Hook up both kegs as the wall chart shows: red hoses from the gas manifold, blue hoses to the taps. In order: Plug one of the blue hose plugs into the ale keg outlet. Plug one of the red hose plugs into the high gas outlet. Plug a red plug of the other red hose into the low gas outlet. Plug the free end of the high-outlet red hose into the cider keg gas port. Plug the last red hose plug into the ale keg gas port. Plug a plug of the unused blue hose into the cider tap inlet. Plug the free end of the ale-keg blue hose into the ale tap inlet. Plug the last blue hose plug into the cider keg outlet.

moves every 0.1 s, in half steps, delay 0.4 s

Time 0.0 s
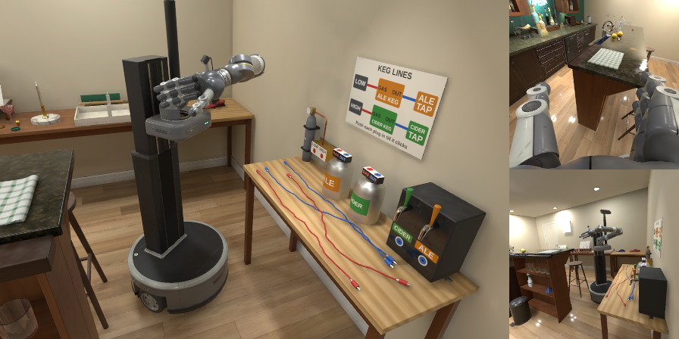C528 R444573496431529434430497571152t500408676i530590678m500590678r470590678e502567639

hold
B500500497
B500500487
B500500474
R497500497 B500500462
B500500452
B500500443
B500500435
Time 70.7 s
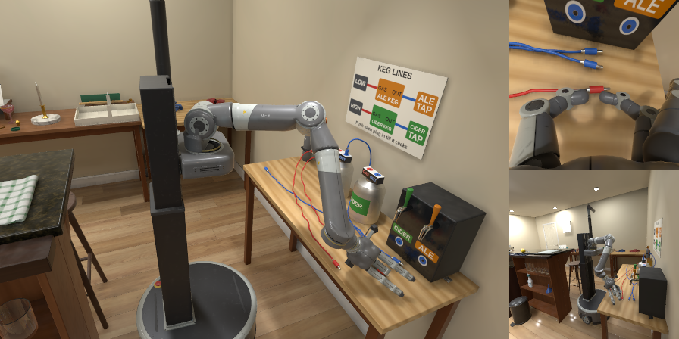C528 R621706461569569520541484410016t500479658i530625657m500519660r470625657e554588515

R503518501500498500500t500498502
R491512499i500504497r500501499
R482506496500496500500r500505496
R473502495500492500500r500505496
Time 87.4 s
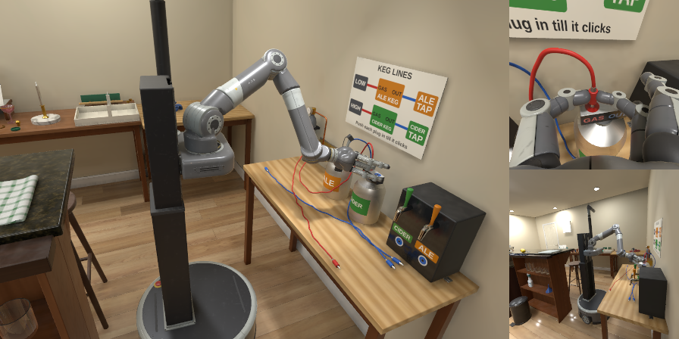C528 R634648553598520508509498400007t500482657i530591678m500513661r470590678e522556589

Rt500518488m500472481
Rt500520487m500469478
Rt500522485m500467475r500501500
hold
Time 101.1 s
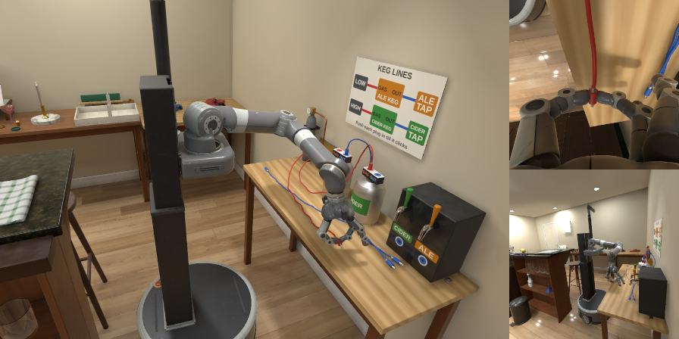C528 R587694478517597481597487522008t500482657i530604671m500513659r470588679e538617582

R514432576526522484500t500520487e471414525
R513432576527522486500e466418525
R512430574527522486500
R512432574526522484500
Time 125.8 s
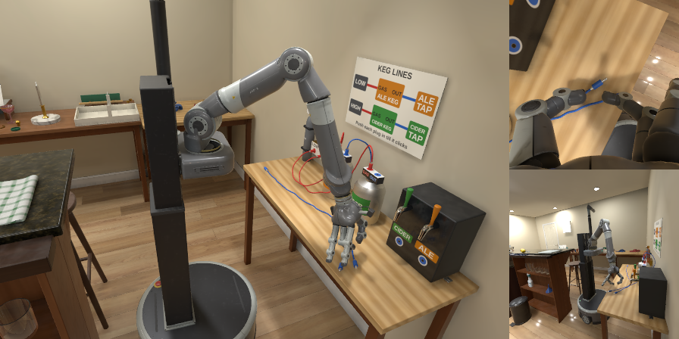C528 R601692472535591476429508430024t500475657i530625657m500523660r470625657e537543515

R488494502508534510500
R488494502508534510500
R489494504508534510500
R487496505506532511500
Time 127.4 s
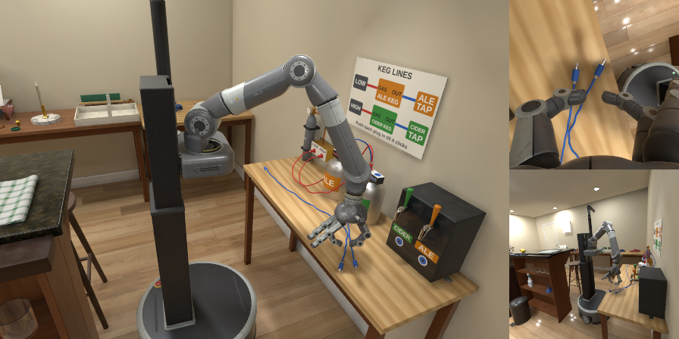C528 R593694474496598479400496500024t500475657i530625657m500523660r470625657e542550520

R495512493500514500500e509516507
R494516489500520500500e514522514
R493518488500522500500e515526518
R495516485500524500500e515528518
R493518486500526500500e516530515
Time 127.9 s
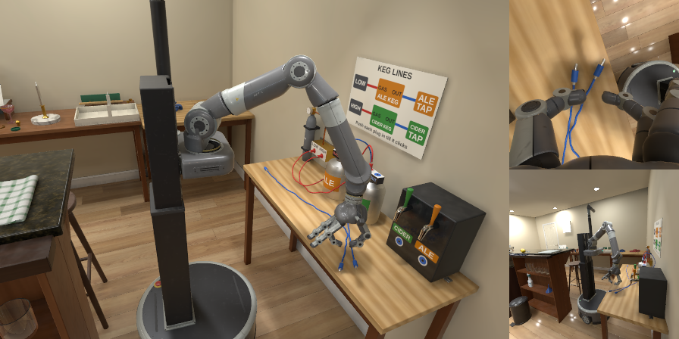C528 R592695473496598479400496503024t500475657i530625657m500523660r470625657e542550520

R495518487500524500500e516532515
R493520488500524500500e514532516
R493518486500524500500e514534516
R493518486500524500500e514534516
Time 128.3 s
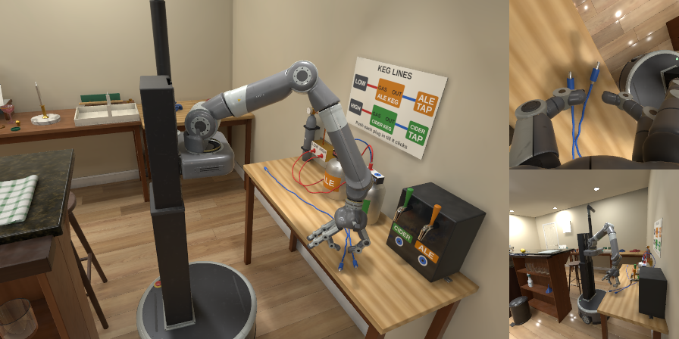C528 R591698471493598480402496517024t500475657i530625657m500523660r470625657e545556524

R493522488500522500500e513536512
R495528491500516500500
R495532493500510500500e510534505
R497530492e510534511
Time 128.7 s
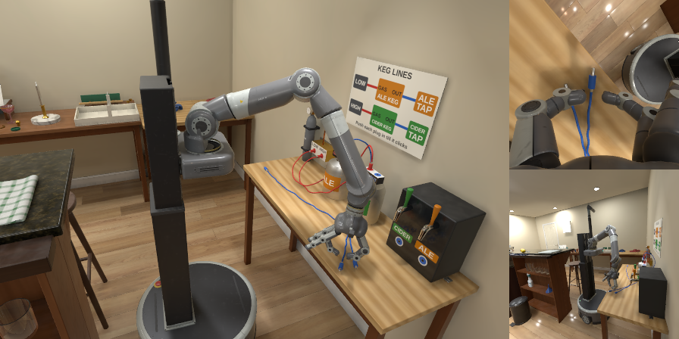C528 R590702468489598482407496536024t500475657i530625657m500523660r470625657e548563527

R499528496e508530505
R499518498e504516501
R500510500e502508499
R500504500e500502500
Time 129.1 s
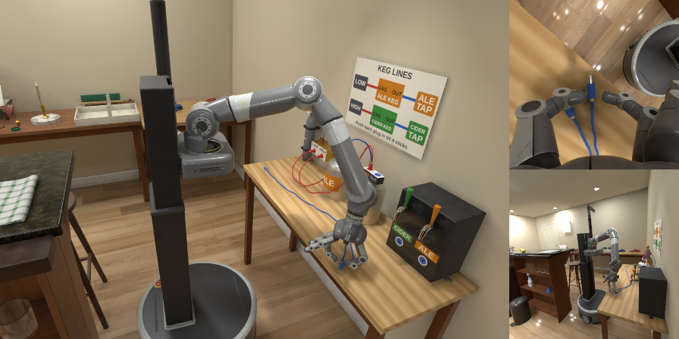C528 R588708465486598484414496550024t500475657i530625657m500523660r470625657e551571529

Re499500498
Rt500499501
Rt500499502
Rt500503501m500496500
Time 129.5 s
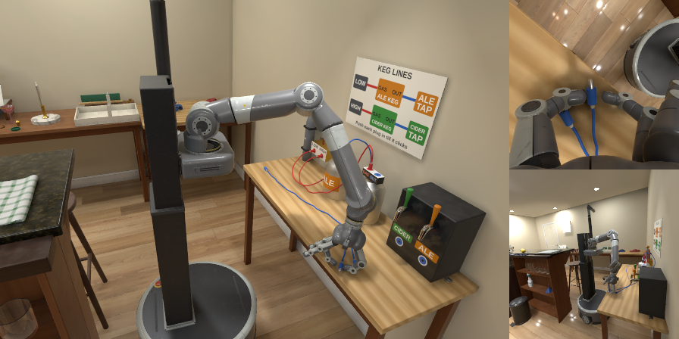C528 R588713465486598484414496550024t500475657i530625657m500523660r470625657e552576530

R498504501t500504501
R498506501m500495501
Rt500503501m500495501
Rt500503501m500495500
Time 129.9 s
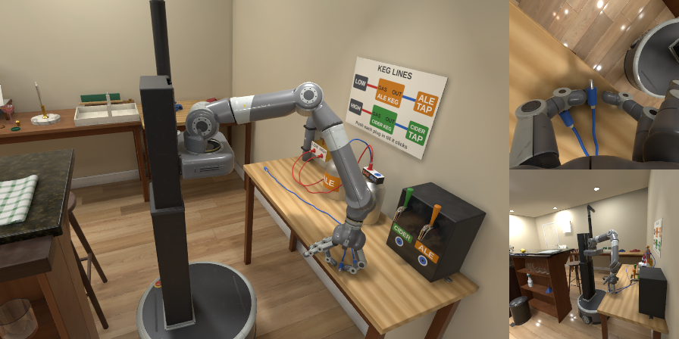C528 R588713465487598484414496550024t500475657i530625657m500523660r470625657e552575529

Rm500495500
Rt500499500m500499499
Rt500506496i500497503m500487492r500497502
Rt500514491i500493506m500475483r500494505
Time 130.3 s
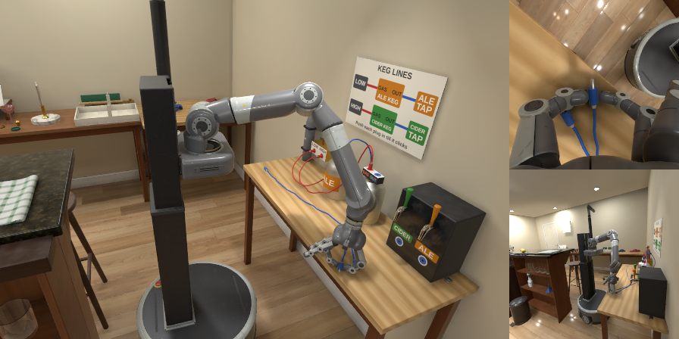C528 R588713465487598484414497550016t500479657i530625657m500518660r470625657e552575529

Rt500520488i500493506m500468477r500493506
Ri500492506m500470479r500492506
Rt500521489i500492506m500470479r500492506
Ri500492506r500492506
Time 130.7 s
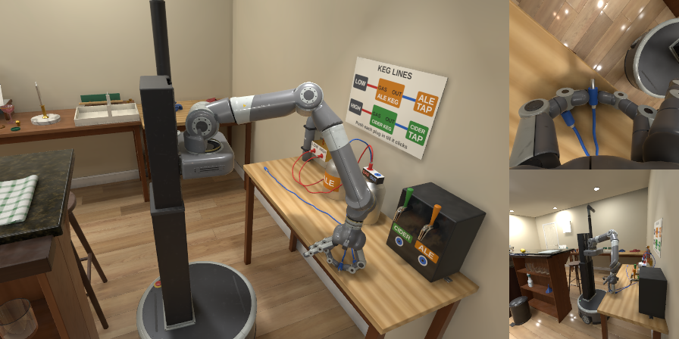C528 R588713465487598484414496550011t500480657i530624657m500514659r470624658e552575529

Ri500492505r500492505
Ri500492505m500469478r500492505
Ri500493504r500492505
Ri500492504r500492505
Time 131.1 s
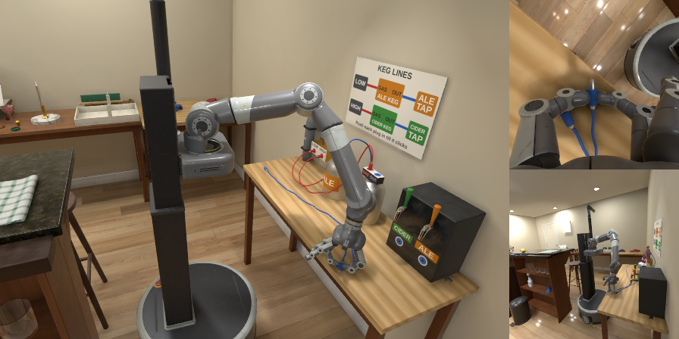C528 R588713465487598484414496550008t500481656i530615665m500513658r470615665e552576529

hold
Ri500494503r500493504
Ri500494503
R500498500498502501500
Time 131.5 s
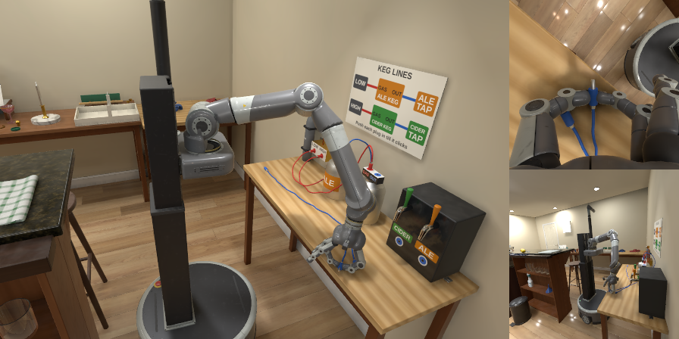C528 R588713465487598484414496550007t500482656i530606671m500513659r470608669e552576529

R500492500
R501480502499500498500
R501470502499496498500
R499468503497490499500r500496502
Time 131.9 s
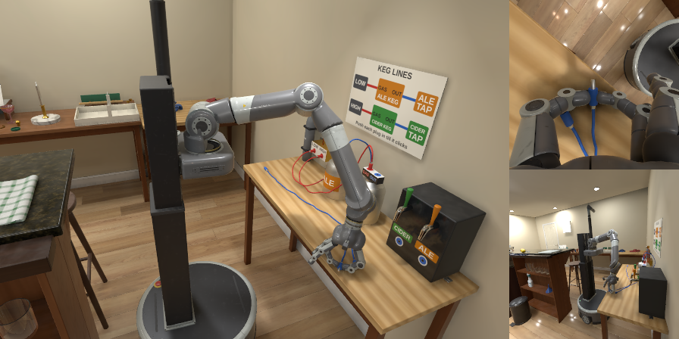C528 R588713465486598484413496550007t500482656i530599674m500513659r470605671e552576529

R499472503496484499500t500518489i500499500m500470479r500497501
R499480504495476498500t500515491i500496502m500474483r500495502
R497490503495470498500t500512494i500494502m500479488r500493503
R497496503494466496500i500496502m500480489
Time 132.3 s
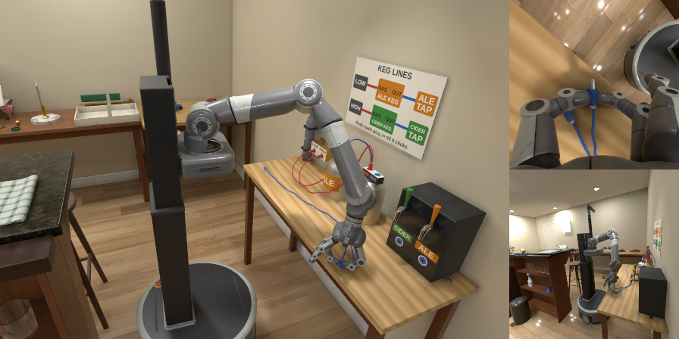C528 R588709465487598484413497549007t500482656i530595676m500513659r470600674e551572530

R497500503492466496500t500514492i500500499m500477485
R498500505492466496500t500516490i500503499m500473482r500500499
R498500505492466496500t500518489m500471479
R499498503494466496500t500520487i500503499m500468476r500502499
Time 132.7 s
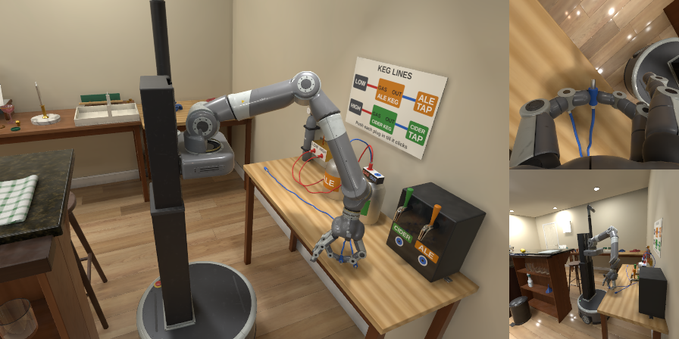C528 R588705466491597479407499536008t500482656i530593677m500513659r470596676e549566533

R496500501494466496500
R497500503494464496500t500522487m500467476r500502500
R498500505492464496500
R499498503492466496500
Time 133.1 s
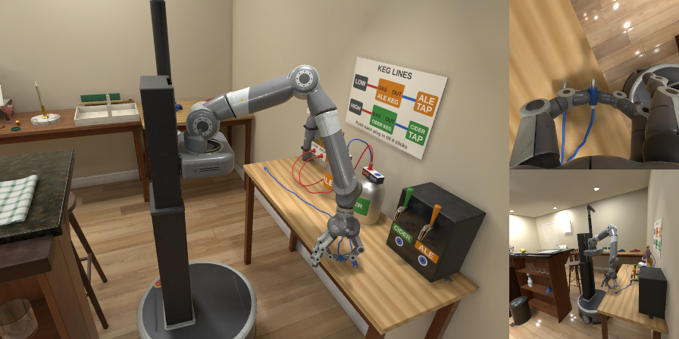C528 R588705466500596473400503509008t500482657i530592677m500513659r470592677e547561533

R497500503494466496500
R497500503494466496500
R497500503494466496500
R499500504494464496500
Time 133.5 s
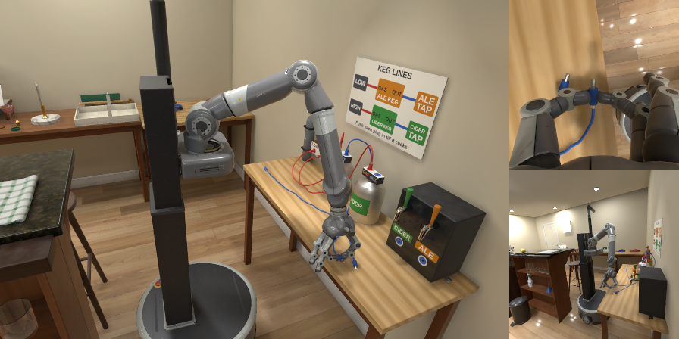C528 R587705467511595469402506482007t500482657i530594677m500513659r470594676e545555528

R497500503494464496500
R497500503494466496500e488490460
R498498505494466496500
R498500505495466498500
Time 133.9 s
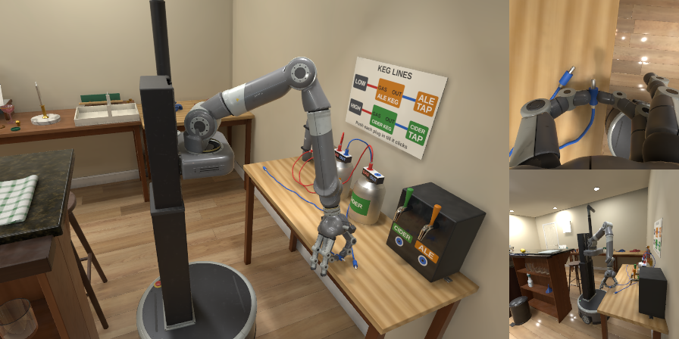C528 R587705468523592469412507453007t500483657i530594677m500513660r470595677e542551520

R499500503494466496500
R497500503496464495500
R497498503496464495500
R497500503494466496500e488500466
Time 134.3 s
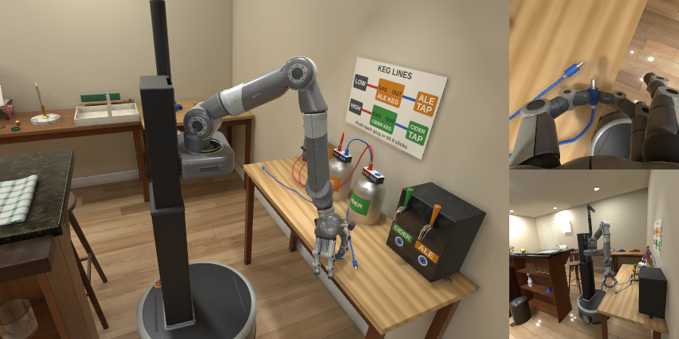C528 R587704469534590472428506431007t500483657i530594677m500513660r470595677e540549511

R498502505494466496500
R499502504494468496500
R498506501495472493500
R498512501495478491500
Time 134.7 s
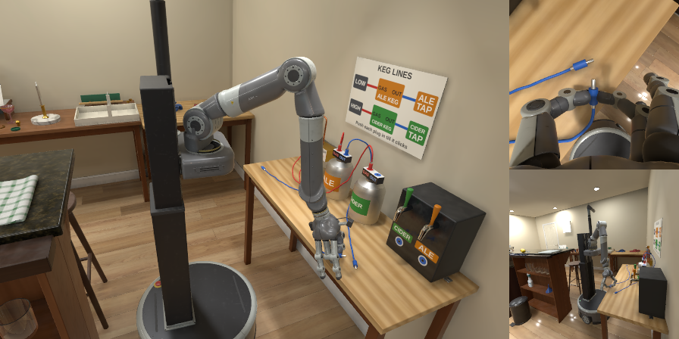C528 R587704469544587479450504414007t500483657i530594677m500513660r470595677e536548502

R499518503495486487500e512528485
R498524501496494484500t500520488m500468477r500499500e517538488
R498526501496498482500
R499522498494500479500t500518489m500470479
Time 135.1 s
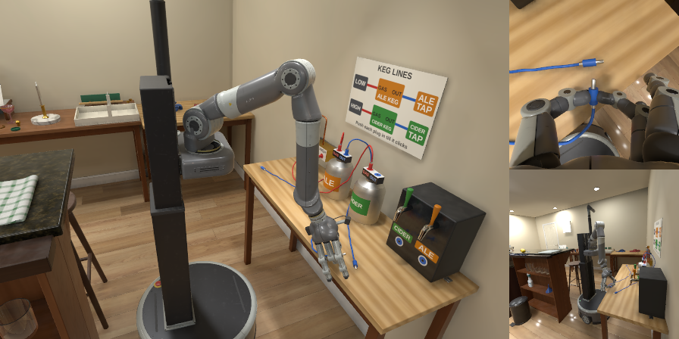C528 R587704470550585485470501405007t500483657i530594677m500513660r470595677e535550495

R500516500496500476500t500520487m500467476
R498512501495500474500t500521487m500466475
R497510499494500472500r500501500
R498512501494500470500
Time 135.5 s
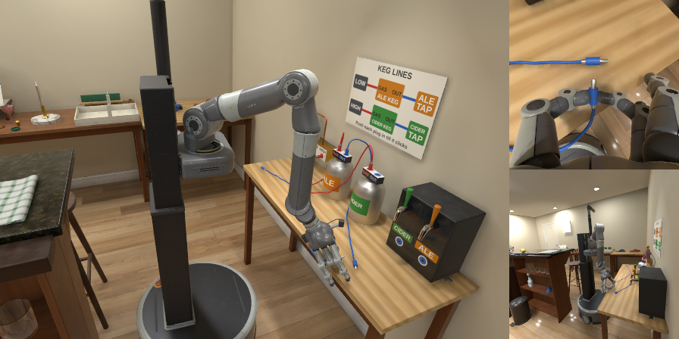C528 R587709471561578487479500402007t500483657i530594677m500513660r470594677e538558492

R498512501494500466500
R497510499493500464500
R499510498493502462500e480594439
R500514500493502462500
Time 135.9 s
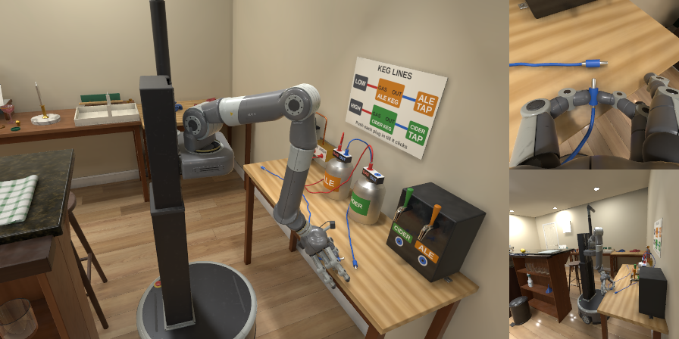C528 R587711471573567484479499402007t500483657i530594677m500513660r470594677e539567485

R502514499493500462500
R499508498493500462500
R497508499493500462500
R499508498494500466500
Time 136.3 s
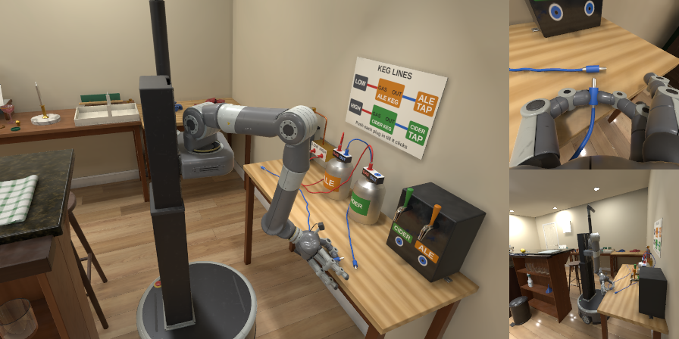C528 R587711471588543481479499402008t500482657i530594677m500514660r470595677e536583474

R499510498495500470500
R497508499496500478500
R499508498497500486500m500465473
hold
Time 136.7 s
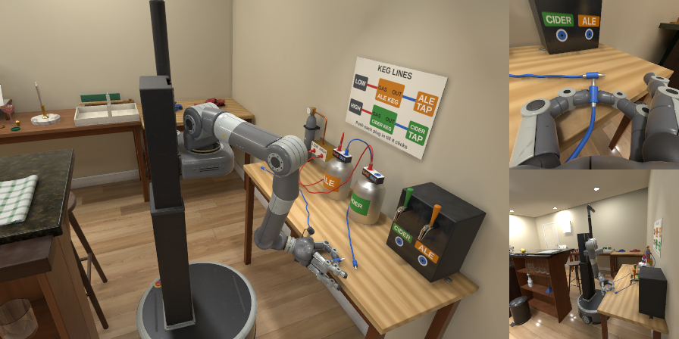C528 R588711471596517479479499402008t500482657i530594677m500514661r470595677e528603462

hold
hold
Ri500515492r500516491
Ri500521488r500521488
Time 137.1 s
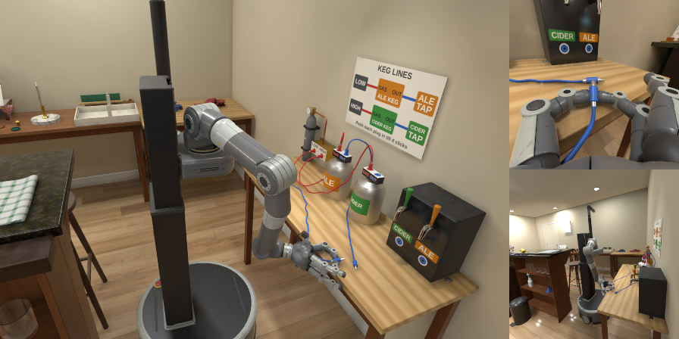C528 R587711471598503479479500402008t500482657i530594677m500514661r470595677e522615458

Ri500521487r500521487
Ri500519486r500519486
Ri500514489
Rr500508493
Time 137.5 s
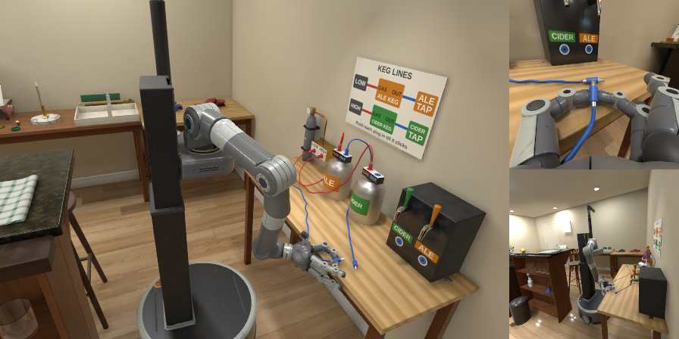C528 R587711471598502479479500402008t500482657i530594676m500514661r470595676e521615458

hold
hold
hold
R499504498
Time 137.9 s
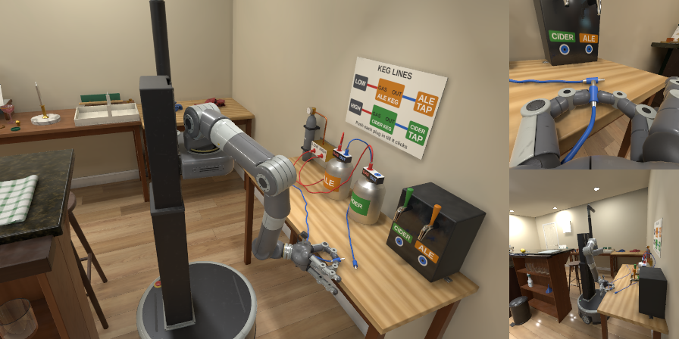C528 R587711471598502479479501402008t500482657i530623659m500514661r470623659e521615458

R499498498
R502486499
R504470499497498499500e507474502
R513460500496496501500
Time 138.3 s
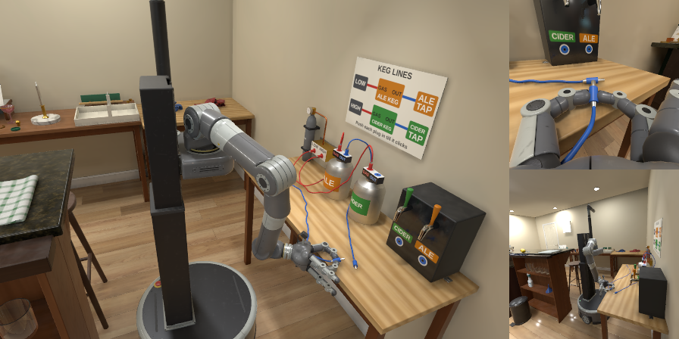C528 R587711471598502479479501402008t500482657i530626655m500514661r470626656e521615458

R523458505496492506500
R536464504494486513500
R547472506493482517500
R557482509490480520500
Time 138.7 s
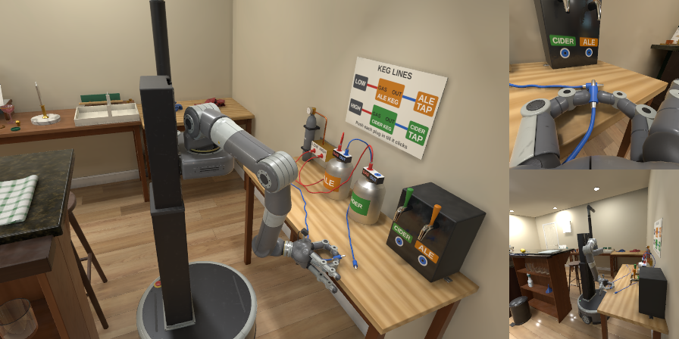C528 R588706471598502480480499402008t500482657i530626655m500514661r470626656e522611458

R563488509490476525500e557424582
R567490508489474527500e553426589
R567492510489476527500e545436588
R567492508489476527500e537446585
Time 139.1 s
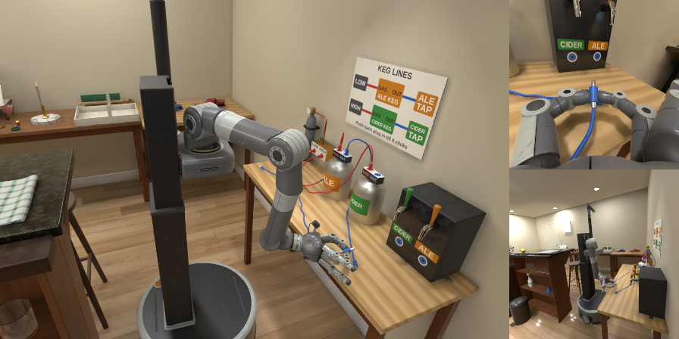C528 R596699472599511490491493401008t500482657i530626655m500514661r470626656e530596464

R565492509489476527500e528454577
R565494510488478526500e523468570
R564496511489480523500e520480563
R562498514490482520500
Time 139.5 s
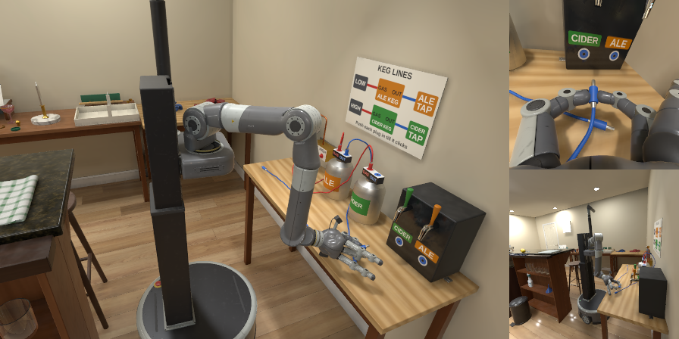C528 R611698475595530508513486402008t500482657i530626655m500514661r470626656e541581482

R556502514493488515500
R545506513497494510500
R534506513498496505500
R523506511
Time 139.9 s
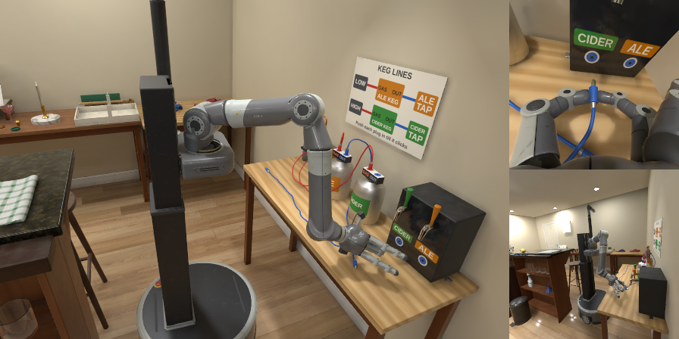C528 R625697477586547521532482407008t500482657i530626655m500514661r470626656e546575497

R515504507
hold
hold
hold
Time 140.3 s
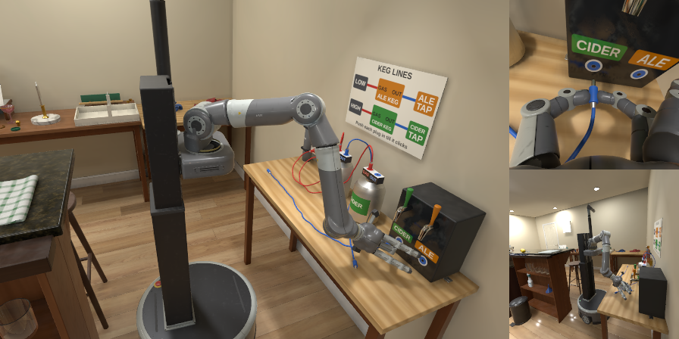C528 R635698480582553524538482410008t500482657i530626655m500514661r470626656e548576502

R500500500
hold
hold
hold
hold
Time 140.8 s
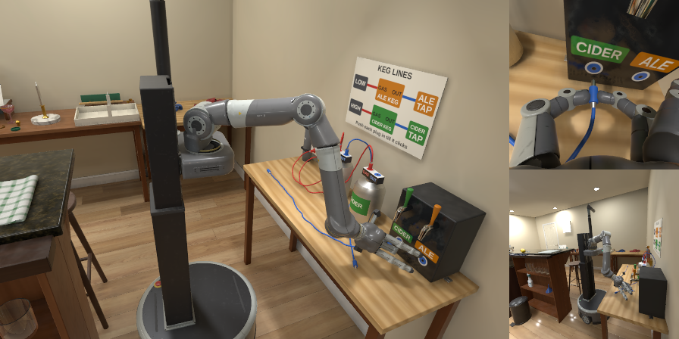C528 R636699481582553524538482409008t500482657i530626655m500514661r470626656e549577503

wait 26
R503500501
R508500504500502500500
R508500505
R508500505499502503500
R510498505499502503500
R511498507e504500516
R510500505499502503500
R510500505499504503500
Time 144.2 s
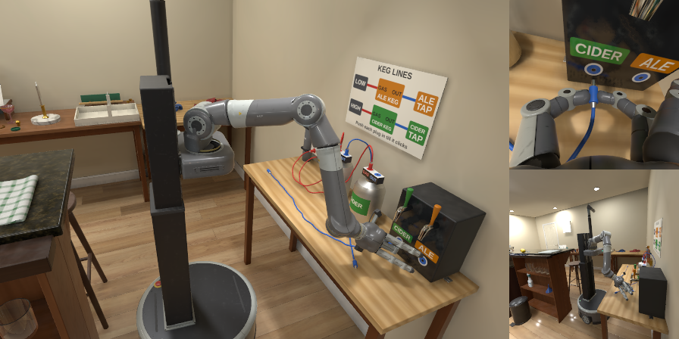C528 R637699481582553523537482409008t500482657i530626655m500514661r470626656e549577504

R510500505
R508500505500502500500
R508500504
R508498504
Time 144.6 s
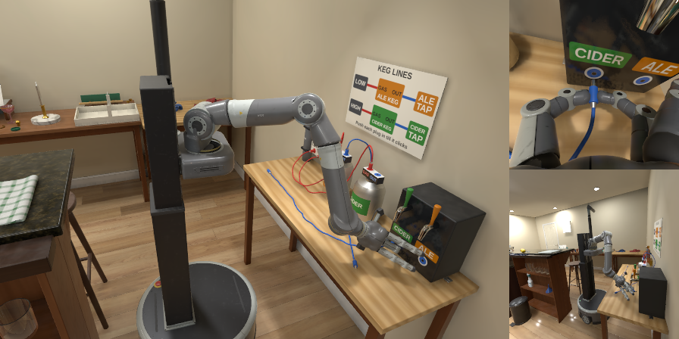C528 R640699482581554521536482409008t500482657i530626655m500514661r470626656e550577507

R508500504
R510500503
R508500504
R508500504
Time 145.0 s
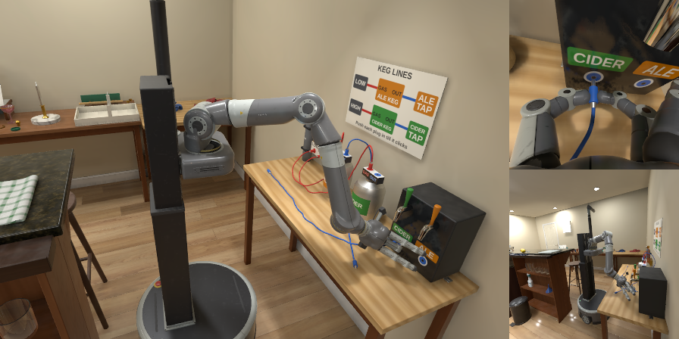C528 R642699483581555520535482408008t500482657i530626655m500514661r470626656e550577508

R507500502
R508500504
R508500504
hold
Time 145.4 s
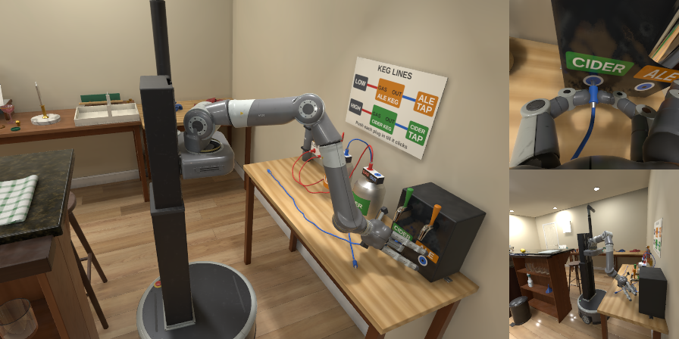C528 R644699484581555520535482408008t500482657i530626655m500514661r470626656e551578509

hold
R510498505
R515498507
R518498508
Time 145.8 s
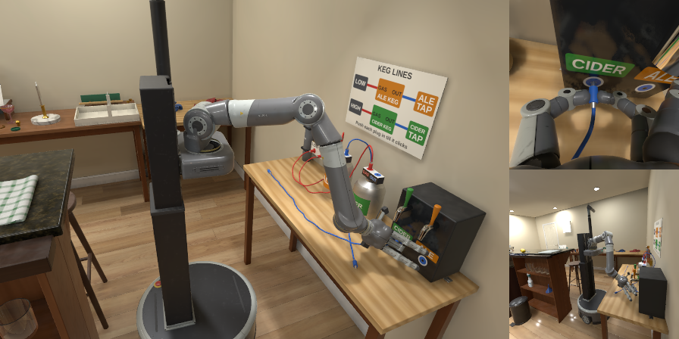C528 R644699484581555520535482408008t500482657i530626655m500514661r470626656e551578509

R515496507
R520496510
R523496511
R526496512
R526496512
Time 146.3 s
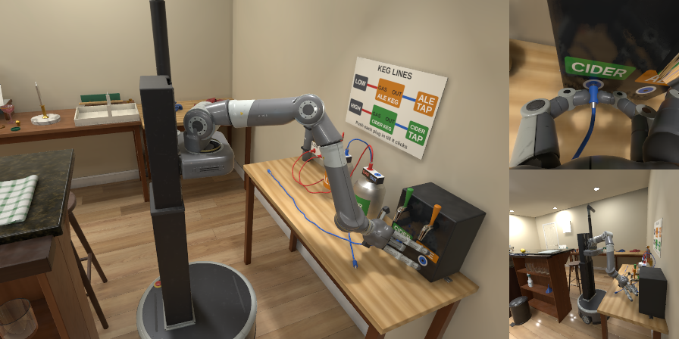C528 R645699485581555520535482408008t500482657i530626655m500514661r470626656e551579509

hold
Ri500502498
R513496506i500502497
R503496503e501498508
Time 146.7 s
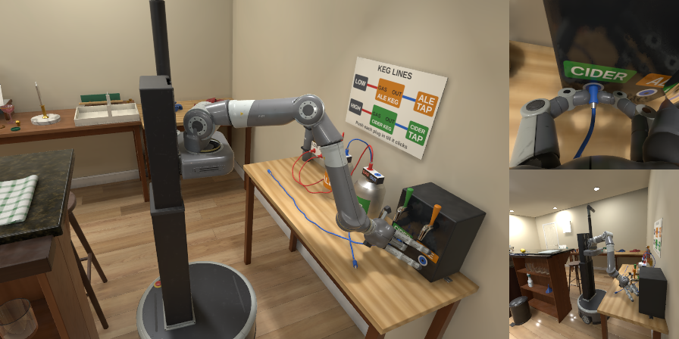C528 R647699485581555520534482408008t500482657i530627655m500514660r470626656e551579510

R503496501i500500499
Ri500499501
hold
hold
